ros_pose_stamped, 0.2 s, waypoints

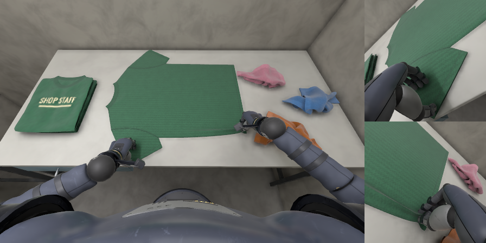R 455 -279 816, 0 0 -100, 100 -1 0, 0, tips 15 38 126, 22 52 126, 3 51 126, -12 47 122, -27 49 109. L 330 214 815, 0 0 -100, -100 1 0, 45, tips 15 -17 124, 21 -77 125, 4 -77 125, -13 -77 121, -27 -79 109. Base. Head 0 60. Camera 116 0 1463, 50 0 -87, 0 -100 0
right_pose: {position: {x: 0.4552, y: -0.2787, z: 0.8164}, orientation: {x: 0.709, y: 0.705, z: 0.001, w: 0.000}}
right_gripper: {position: 0.0000}
right_thumb: {thumb_x: 0.0148, thumb_y: 0.0377, thumb_z: 0.1255}
right_index: {index_x: 0.0216, index_y: 0.0518, index_z: 0.1261}
right_middle: {middle_x: 0.0030, middle_y: 0.0512, middle_z: 0.1258}
right_ring: {ring_x: -0.0125, ring_y: 0.0465, ring_z: 0.1221}
right_little: {little_x: -0.0271, little_y: 0.0489, little_z: 0.1094}
left_pose: {position: {x: 0.3300, y: 0.2138, z: 0.8155}, orientation: {x: -0.705, y: 0.709, z: -0.001, w: 0.002}}
left_gripper: {position: 0.0452}
left_thumb: {thumb_x: 0.0149, thumb_y: -0.0165, thumb_z: 0.1241}
left_index: {index_x: 0.0212, index_y: -0.0767, index_z: 0.1251}
left_middle: {middle_x: 0.0040, middle_y: -0.0766, middle_z: 0.1248}
left_ring: {ring_x: -0.0126, ring_y: -0.0774, ring_z: 0.1215}
left_little: {little_x: -0.0273, little_y: -0.0793, little_z: 0.1090}
base: {forward: 0.0000, left: 0.0000, turn_left: 0.000}
head: {pan: -0.002, tilt: 1.048}

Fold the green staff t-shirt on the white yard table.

right_pose: {position: {x: 0.4550, y: -0.2795, z: 0.8133}, orientation: {x: 0.710, y: 0.705, z: -0.001, w: -0.001}}
right_gripper: {position: 0.0003}
right_thumb: {thumb_x: 0.0188, thumb_y: 0.0737, thumb_z: 0.1081}
right_index: {index_x: 0.0189, index_y: 0.0314, index_z: 0.1166}
right_middle: {middle_x: 0.0048, middle_y: 0.0420, middle_z: 0.1210}
right_ring: {ring_x: -0.0125, ring_y: 0.0473, ring_z: 0.1220}
right_little: {little_x: -0.0275, little_y: 0.0496, little_z: 0.1093}
left_pose: {position: {x: 0.3299, y: 0.2139, z: 0.8127}, orientation: {x: -0.705, y: 0.709, z: 0.001, w: 0.001}}
left_gripper: {position: 0.0438}
left_thumb: {thumb_x: 0.0148, thumb_y: -0.0196, thumb_z: 0.1249}
left_index: {index_x: 0.0212, index_y: -0.0749, index_z: 0.1252}
left_middle: {middle_x: 0.0040, middle_y: -0.0747, middle_z: 0.1256}
left_ring: {ring_x: -0.0127, ring_y: -0.0749, ring_z: 0.1214}
left_little: {little_x: -0.0273, little_y: -0.0763, little_z: 0.1090}
